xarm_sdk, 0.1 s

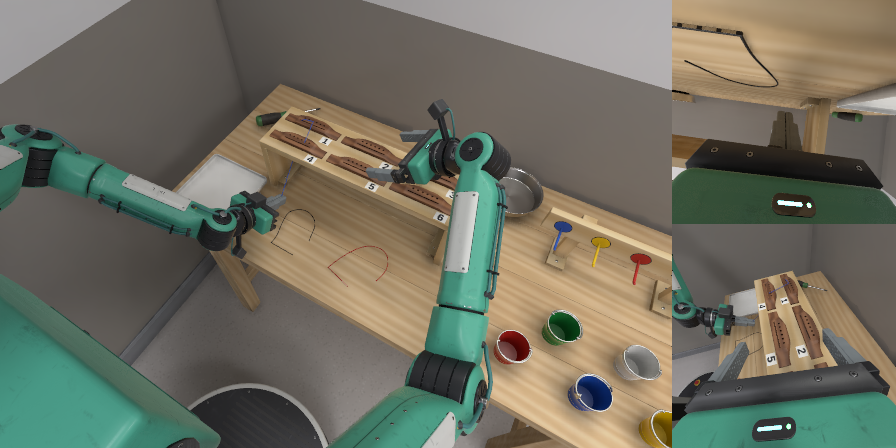R 714 -67 250, 12 84 -52, 99 -13 2, 110. L 610 173 52, 88 -8 -47, 10 99 2, 0. Camera 183 -281 871, 45 30 -84, 52 -86 -3
right.set_servo_cartesian([714.5, -66.7, 250.1, 177.3, -58.4, 84.8])
right.set_gripper_position(850)
left.set_servo_cartesian([610.4, 172.5, 51.5, 177.3, 61.8, 171.8])
left.set_gripper_position(0)

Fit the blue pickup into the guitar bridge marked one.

right.set_servo_cartesian([714.4, -66.7, 249.9, 177.3, -58.4, 84.7])
left.set_servo_cartesian([587.0, 169.1, 47.6, 180.1, 57.3, 170.0])
left.set_gripper_position(23)
